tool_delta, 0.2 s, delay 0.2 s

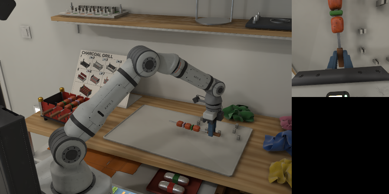R 279 723 1171, 1 100 0, 57 -1 82, 15. Base. Camera 1638, -1 42 91, 100 3 0

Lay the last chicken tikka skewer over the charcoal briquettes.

R597463471501500522485 B500500500
